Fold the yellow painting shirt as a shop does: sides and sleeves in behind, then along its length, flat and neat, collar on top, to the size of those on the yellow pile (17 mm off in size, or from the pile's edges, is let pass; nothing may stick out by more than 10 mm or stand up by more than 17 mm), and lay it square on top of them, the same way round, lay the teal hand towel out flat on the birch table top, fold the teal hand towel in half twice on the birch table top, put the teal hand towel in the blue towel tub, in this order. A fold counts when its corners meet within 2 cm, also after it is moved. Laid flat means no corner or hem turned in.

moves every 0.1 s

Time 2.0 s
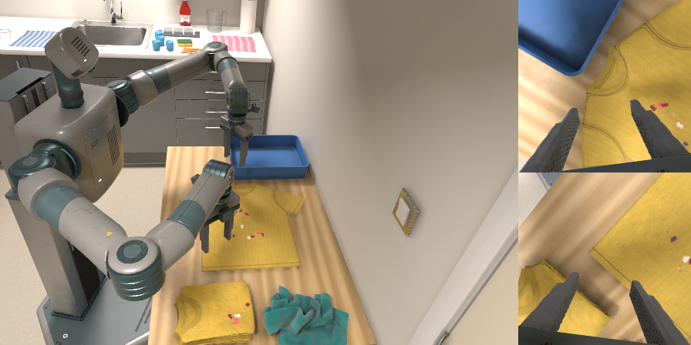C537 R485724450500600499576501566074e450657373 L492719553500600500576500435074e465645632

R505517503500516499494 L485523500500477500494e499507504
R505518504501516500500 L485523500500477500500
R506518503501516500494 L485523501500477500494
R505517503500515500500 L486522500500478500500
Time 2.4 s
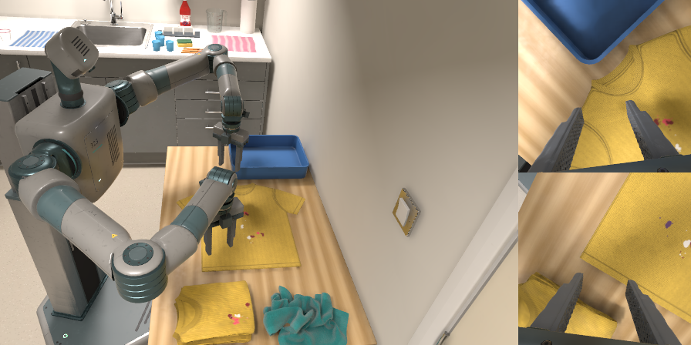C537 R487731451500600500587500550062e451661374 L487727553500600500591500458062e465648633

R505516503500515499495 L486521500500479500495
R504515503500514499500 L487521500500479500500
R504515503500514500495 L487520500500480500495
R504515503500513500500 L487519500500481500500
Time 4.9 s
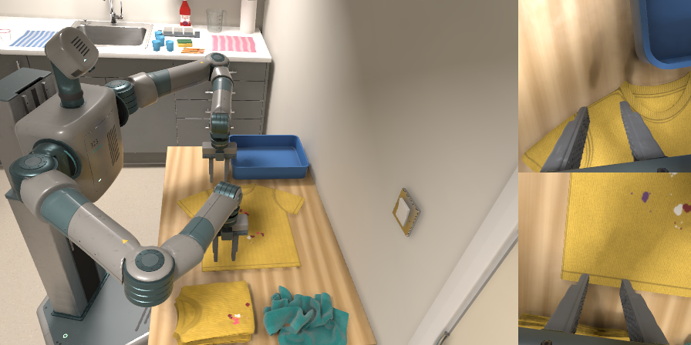C537 R491745454500600499599500514045e454670378 L478745553500600500599500513045e466658634

R500513498 L500513495
R500513498 L500513495
R501513498 L500513495
R501513498 L500513496
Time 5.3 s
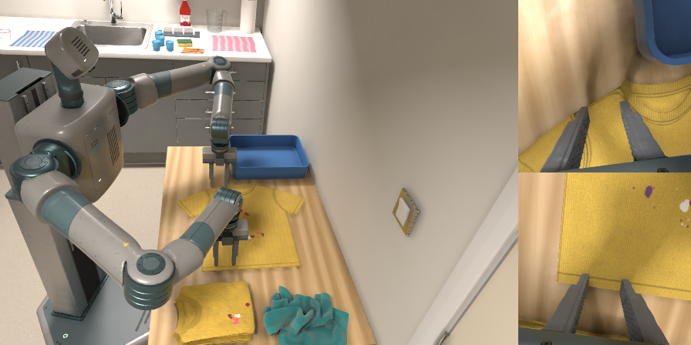C537 R492750453500600499599500514045e454673378 L478750551500600501599500513045e467661632

R500512499 L500511496
R500509499 L500509496
R499505499
L499502499
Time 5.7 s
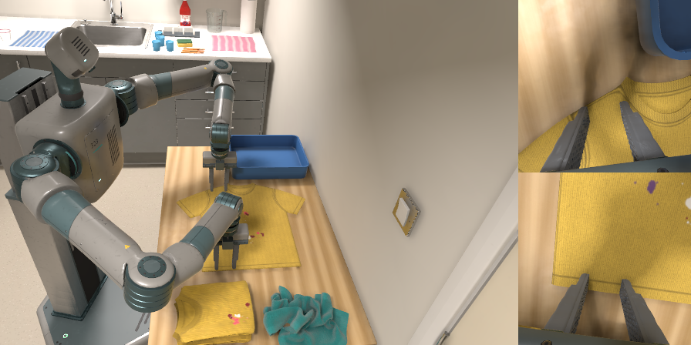C537 R492754453500600499599500514045e453675378 L478754550500600501599500513045e469663631

hold
hold
hold
R500501500 L499501500
R500502500 L499502500
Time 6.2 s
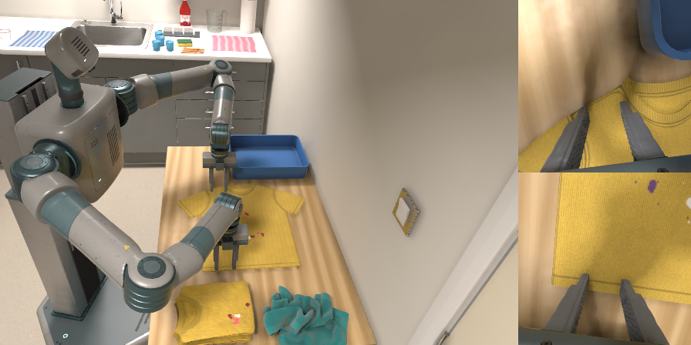C537 R492754453500600500599500514045e453675378 L478754550500600500599500513045e469663631

R499502500
hold
hold
R499501499500501500494 L499501500500499500494
hold
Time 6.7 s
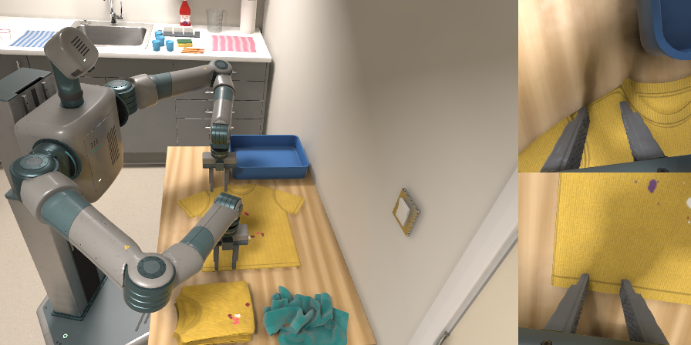C537 R492754453500600499599500513041e453676378 L478754550500600500599500513043e469663631

hold
hold
R499501500500500500495 L499501500500500500495
hold
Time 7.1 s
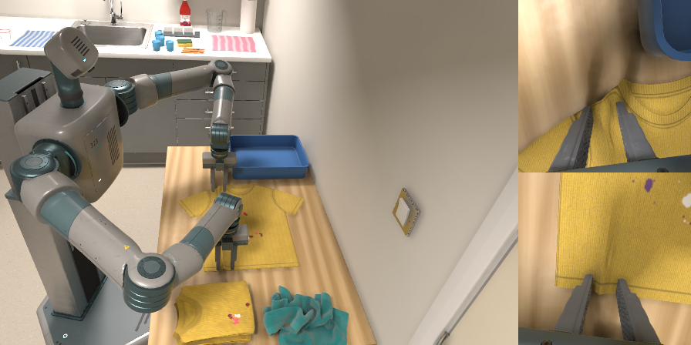C537 R492754453500600499599500513034e453676378 L478754550500600500599500513034e468663631

R499501500500500500495 L499501500500500500495
hold
R499501500500500500495 L499501500500500501495
hold
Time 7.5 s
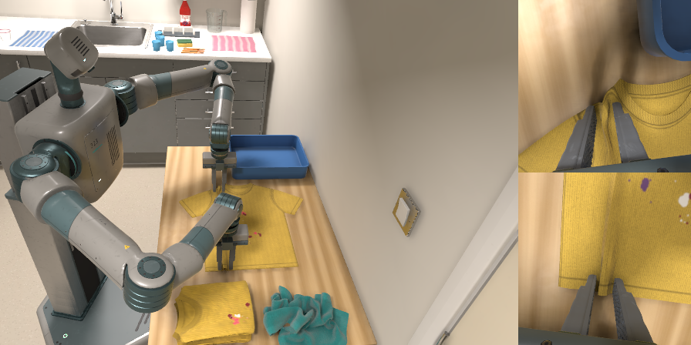C537 R492754453500600499599500513024e453676378 L478754550500600500599500513025e468663631

hold
hold
R499501499501500500494 L498501500500500500494
hold
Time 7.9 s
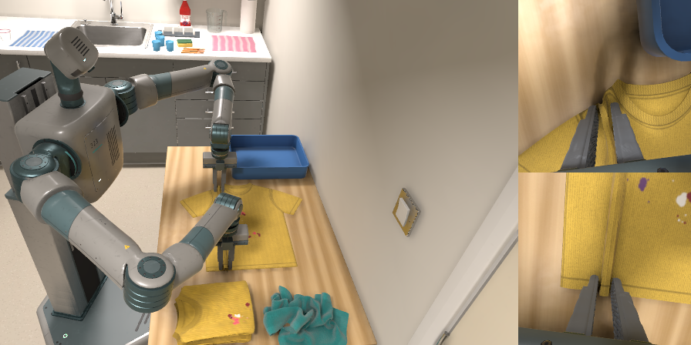C537 R492754453500600500599500513019e453676378 L479754550500600500599500513019e468663631

hold
hold
R499501500500500500496 L499501499501500500495
hold
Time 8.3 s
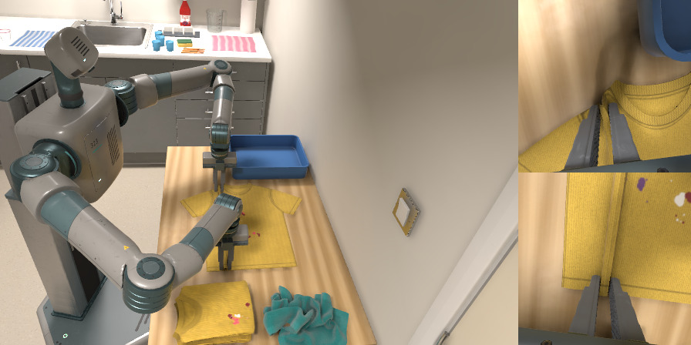C537 R492754453500600500599500513015e453676378 L478754550500600500599500513014e468663631

hold
hold
R499501500500500500494 L498501500500500500495
hold
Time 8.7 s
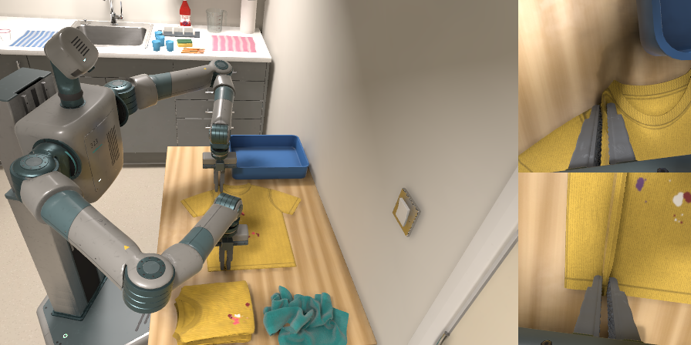C537 R492754453500600500599500513009e453676378 L478754550501600500599499513009e469663631

R499501499500500500495 L498501500500500501495
hold
L499501500
L499501500500500500500
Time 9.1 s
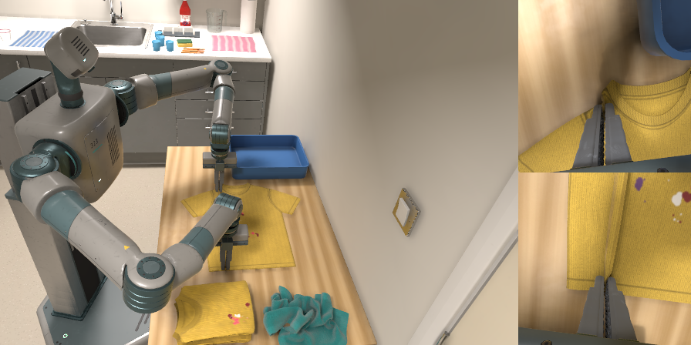C537 R492754453500600500599500513004e453676378 L478754550500600500599500513004e469663631

hold
R499501500500500500490 L499501500500500500490
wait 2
R502495500 L502494501
R506488500 L506487501e500490500
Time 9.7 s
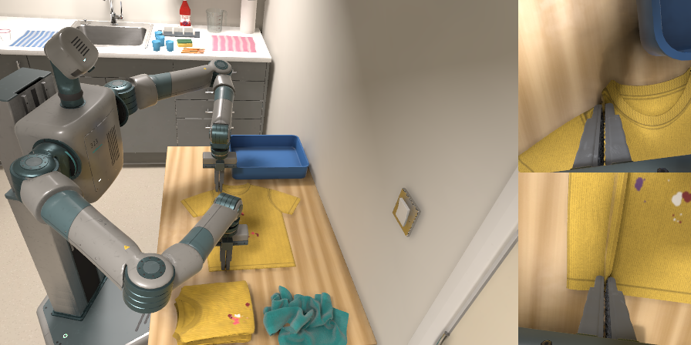C537 R492754453500600500599500513003e453676378 L479754550500600500599500513003e468663631

R511480501 L510480502e499486501
R513475501 L513475502e499483501
R515472502 L515472503
R517470502 L518470503
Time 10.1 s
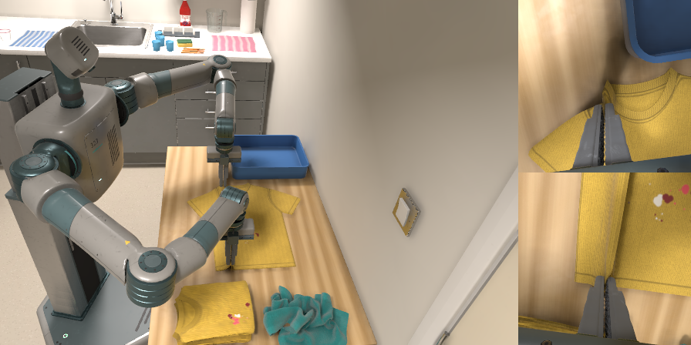C537 R497747453500600500599500513003e455671379 L483746551500600500599500513003e468658632

R520468503 L520469504
R522467503 L521468504
R524467503 L523466504
R525466503 L524466504
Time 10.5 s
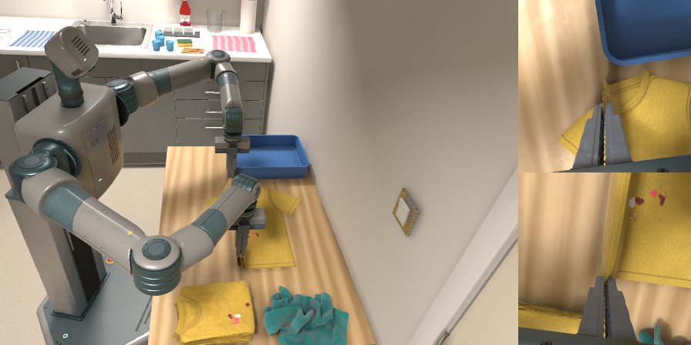C537 R504736454500600500599500513003e458665383 L491736552500600500599500513003e467653632

R526466503 L526466504
R527466504 L527467504e502484495
R528468504 L528467504e503484493
R528468504 L528469505e504485492
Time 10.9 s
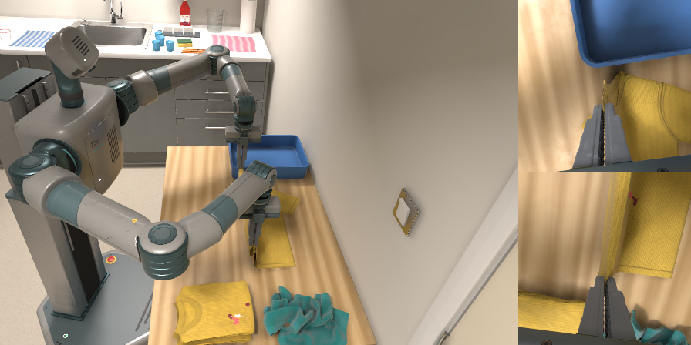C537 R514724455500600500599500513003e461659389 L500724554500600500599500513003e467647631

R528470503 L528470505
R527472504 L527472504
R525475503 L526475504
R524477503 L524477503
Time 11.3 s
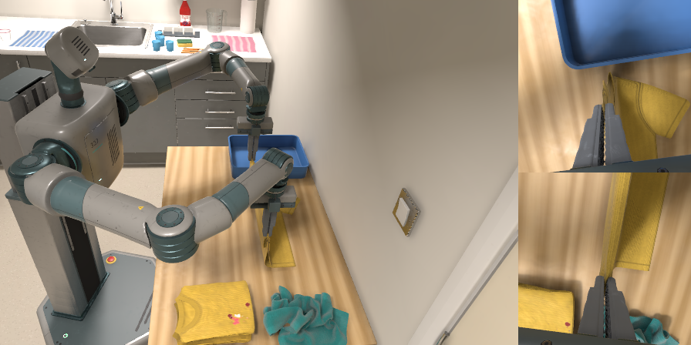C537 R524715457499600500599501513003e465654396 L510715555499600500599501513003e468643629

R522479503 L522479503501500499500
R518483502 L518482502
R511489501 L511489502
R505494500
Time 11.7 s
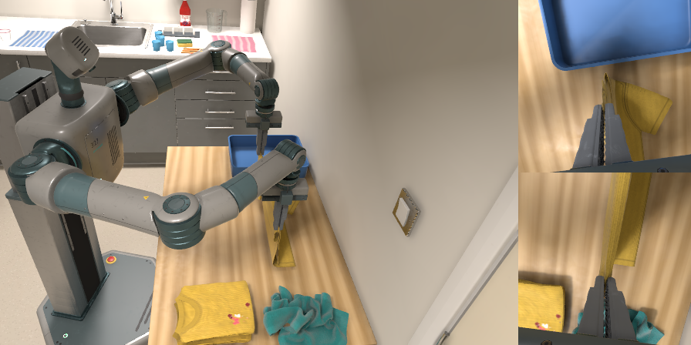C537 R531709458500600500599500513003e467651402 L517709556500600500599500513003e469641626

hold
L499498499
hold
hold
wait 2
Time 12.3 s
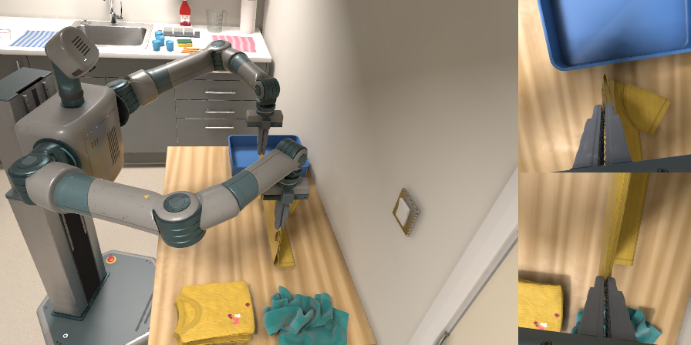C537 R531709458500600500599500513003e467650402 L518709556500600500599500513003e469641626

hold
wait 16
R496506498 L496506499
R493513498 L494512499
R490518498 L490517498
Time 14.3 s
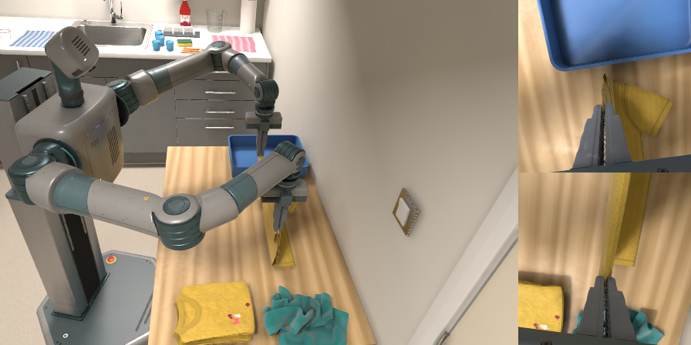C537 R530711457500600500599500513003e467652401 L517711556500600500599500513003e469642626

R488518497 L488518497
R484517496 L484517497
R480516496 L480516497e498506504
R476515496 L476515496e497505505
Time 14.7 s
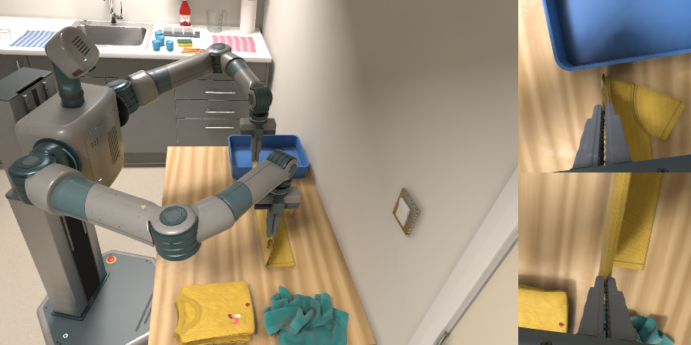C537 R525718457500600500599500513003e465655397 L511718555500600501599499513003e469645628

R475515495 L474515496e497506505
R475516495e493507485 L475515496e498507504
R477517495 L477517496e499508503
R478518496 L478517496e499508503
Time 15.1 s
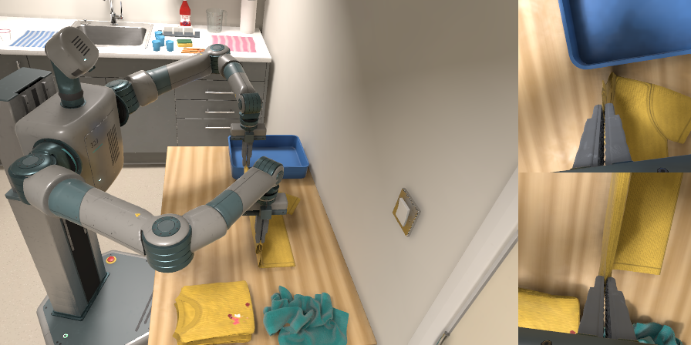C537 R517724456500600500599500513003e462658391 L503724554500600501599499513003e467646630

R479518496 L479518496e500508502
R479518497 L479518496
R479518497 L479518497
R479519496 L480518497
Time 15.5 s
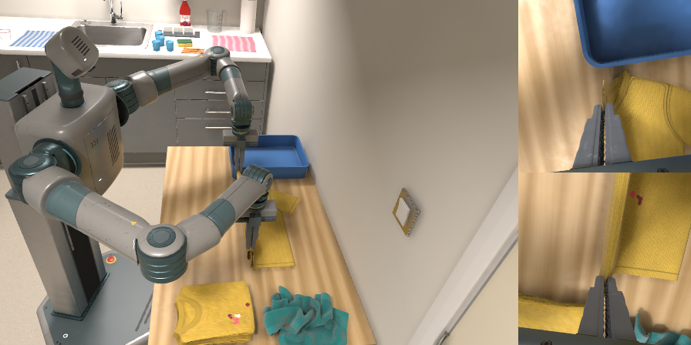C537 R510730455500600500599500513003e460661386 L496730553500600501599499513003e467649631

R480518496 L480518497
R481518496 L480518496
R481518497 L481518496
R481518497 L481518496
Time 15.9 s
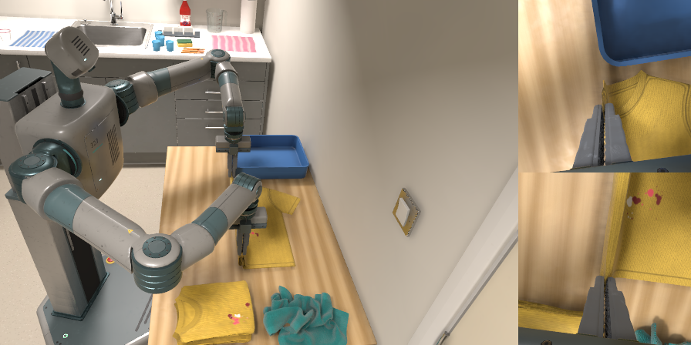C537 R504737454500600500599500513003e458665383 L490737552500600501599500513003e467653632

R481518496 L481518497
R481518496 L481517497
R481518497 L481517497
R481516497 L481516497
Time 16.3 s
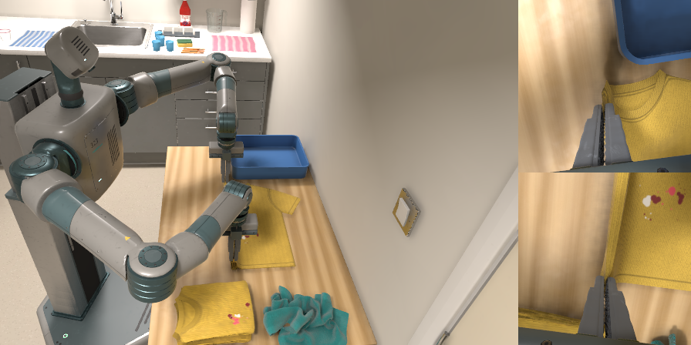C537 R497743453500600500599500513003e455669380 L484743552500600501599499513003e467656632

R482515497 L482515497e502508499
R482514497 L482514497e503506497
R482513497 L482513497
R483511497 L483511497
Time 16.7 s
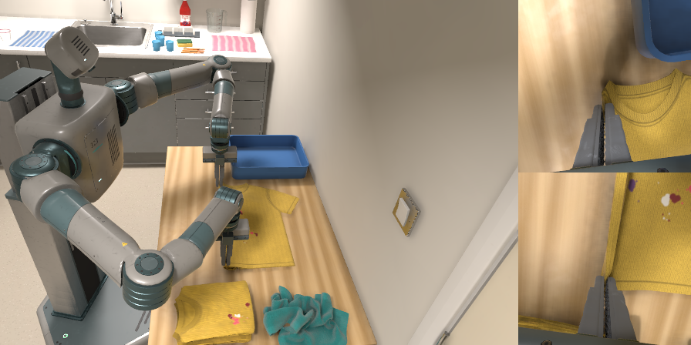C537 R491748452500600500599500513003e453672377 L478749551500600501599499513003e468659632

R484510497 L484510497
R485508497 L486508497
R487506497 L487506498
R491503498 L491503499
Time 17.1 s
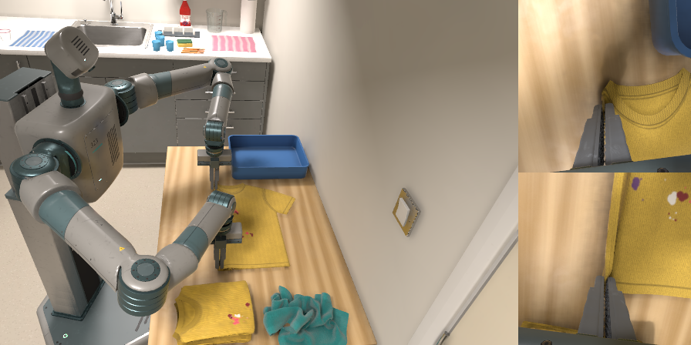C537 R487752451500600500599500513003e451674375 L473752550501600501599499513003e468661631

L495501500500500501500
hold
hold
hold
hold
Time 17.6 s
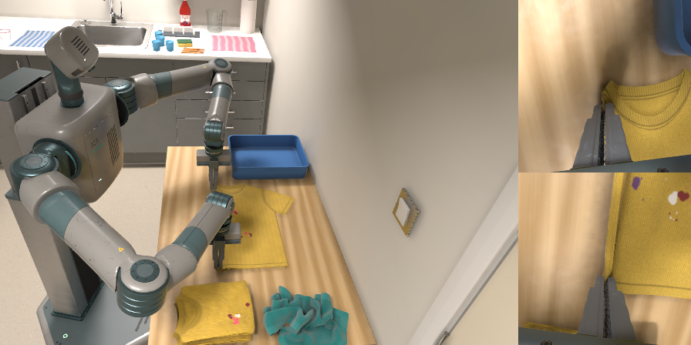C537 R486752451500600500599500513003e451674375 L473752550500600500599500513003e468662631

R498499499500500500510 L498499499500500499510
R497499499500500500516 L497499499500500499516
L496498499500500500500
R496498499500500500529 L496498499500500500513
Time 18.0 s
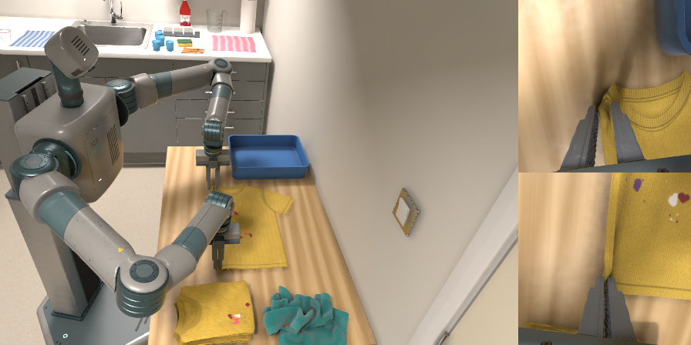C537 R486752451500600500599500513003e451674374 L472752550500600500599500513019e468662631

R496498499 L496498499
R496498499500500500540 L496498499500500500513
R496498500500500500524 L496498499
R497497500 L497497499
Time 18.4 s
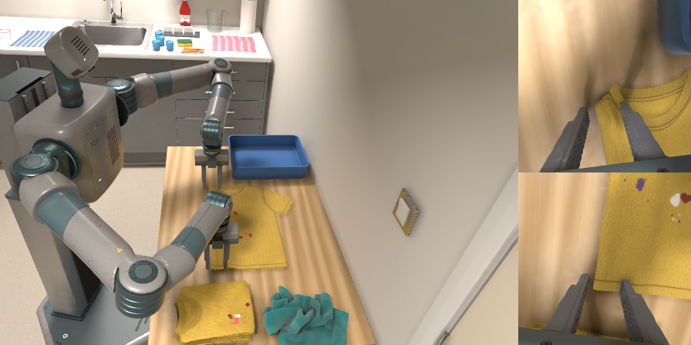C537 R485751451500600500599500513045e450674374 L471751550500600500599500513045e468662631

R497495500 L498496500
R499492500 L499492500
R501485500 L501484500
R505477501 L505476500
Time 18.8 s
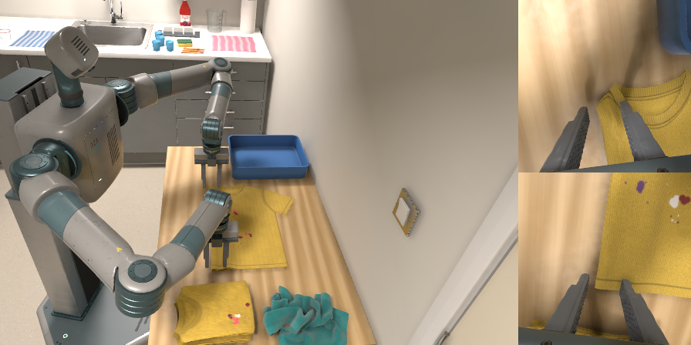C537 R484749451500600500599500513045e450673374 L471749550500600500599500513045e468661632

R508472502 L509472501e498481500
R510473502 L512473501
R508481502 L510481501
hold
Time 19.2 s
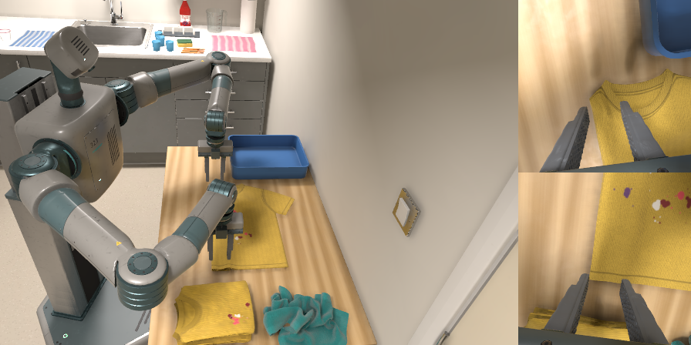C537 R488740452500600500599500513045e452668375 L475740550500600500599500513045e467655632

hold
hold
hold
R507499501 L507500501
R515499502e506498508 L516500502
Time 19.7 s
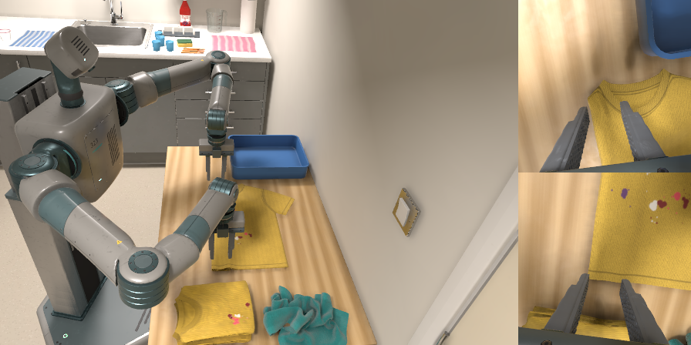C537 R489740452500600500599500513045e452668375 L476740550500600500599500513045e467654632

R524500504e509497512 L525500503
R529500505 L530500504
R535501506 L534501505
R539501507 L538501505
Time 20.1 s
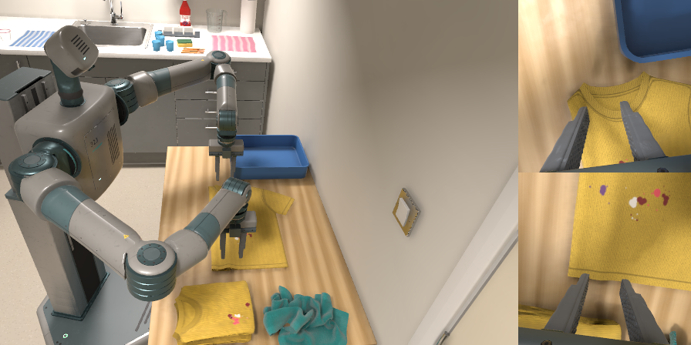C537 R498740453499600500599501513045e456667380 L486740551500600500599500513045e467654632

R544502507 L543501506
R549503508 L548502507
R554504508 L552504508
R554504508 L552505508e511501487
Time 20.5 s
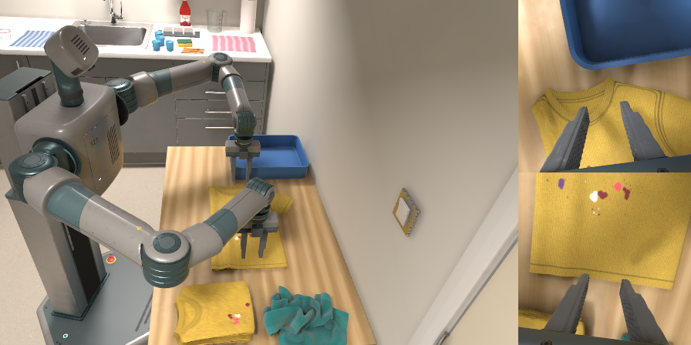C537 R515741456499600500599501513045e462668390 L502741553499600500599501513045e469656629

R538503506 L538503506
R519501503
R505499500
L499498499
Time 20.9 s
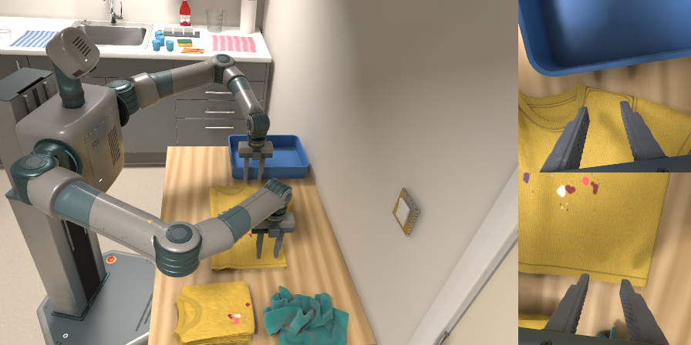C537 R525742457499600500599501513045e465669397 L512742555499600500599501513045e471655627

hold
hold
hold
R499507499 L499507499
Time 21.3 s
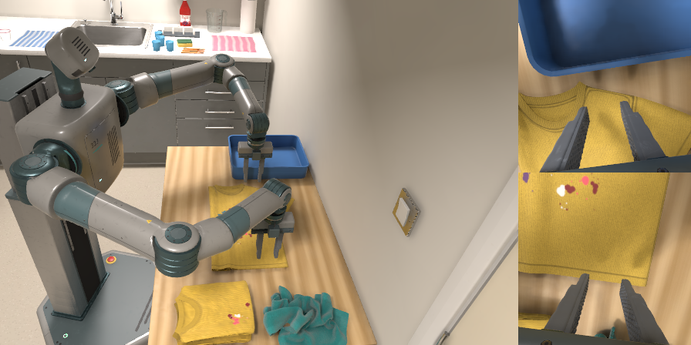C537 R525742457500600500599500513045e465669397 L512742555500600500599500513045e471655627

R498515499 L498515498
R498520499 L498520497
R498520499 L499520497
R499517500 L499517498
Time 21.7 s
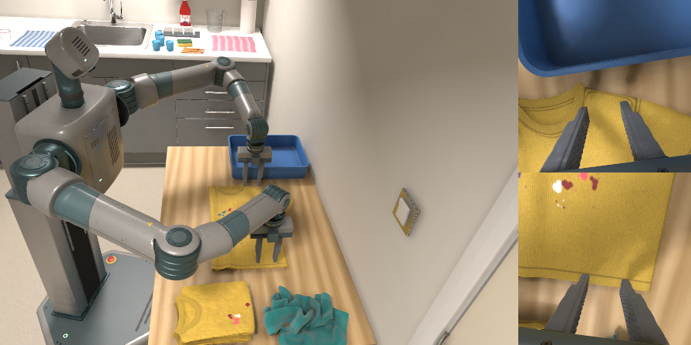C537 R525748457500600500599500513045e465672397 L512748554500600500599500513045e472658626

R499514500 L499514499
R499512500 L499511499
R499510499 L499509499
R499507499 L499507500
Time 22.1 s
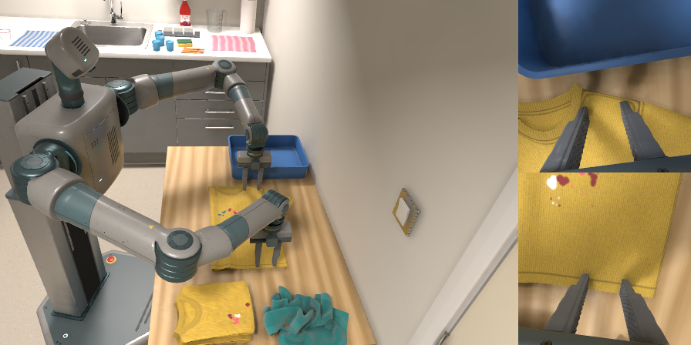C537 R525753457500600500599500513045e465675397 L512753554500600500599500513045e473661625

R499505499 L499505500
hold
L499501500
hold
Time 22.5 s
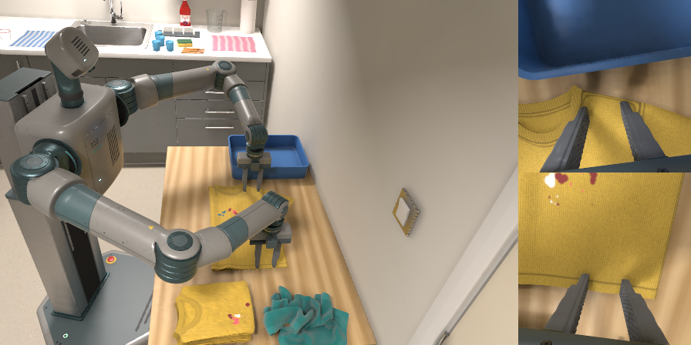C537 R525754457500600500599500513045e465676397 L512754554500600500599500513045e473662625

hold
R497501499500500500494 L498501500500500500493
R496501499500500500490 L496501499500500500490
R495501499 L495501499
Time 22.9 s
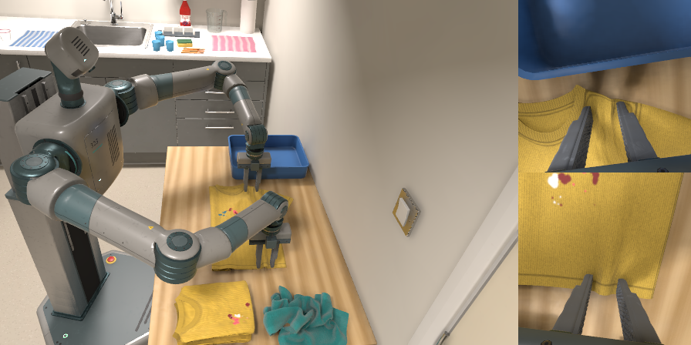C537 R525754457500600500599500513035e465676397 L511754554500600500599500513035e473662626

R495501499500500500494 L495501499500500500493
R495501499 L495501499
R495501499500500500495 L495501499500500500496
R495501499 L494501499
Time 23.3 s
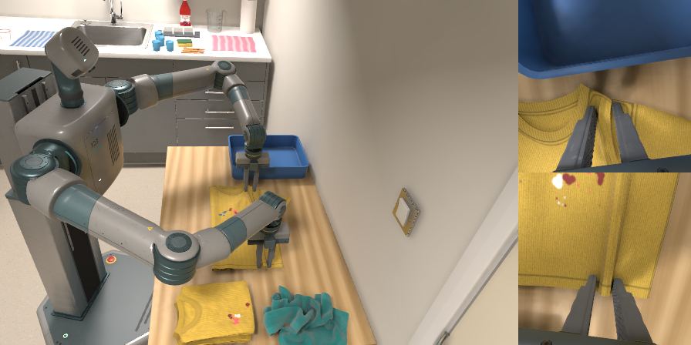C537 R524754457501600500599499513024e465676396 L510754554500600500599500513024e473662626

R495501499500500500495 L494501499501500500495
R494501499 L494501499
R494501499500500501495 L495501499500500500495
R494501499 L495501499
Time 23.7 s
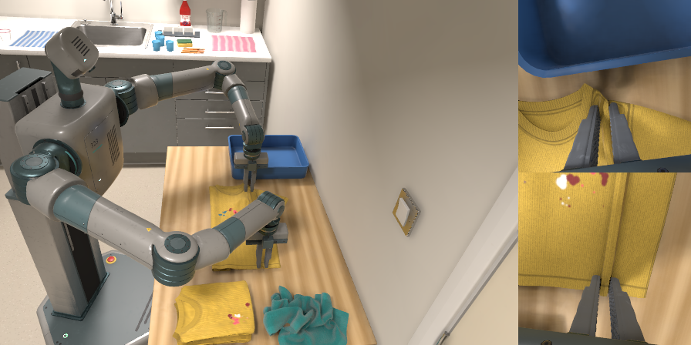C537 R522754457500600500599500513014e464676395 L509754554500600500599500513014e472662626

R495501499500500501495 L495501499500500500495
R494501499500500500500 L494501499
R494501499500500500495 L494501499500500500495
R494501498 L494501499500500501495
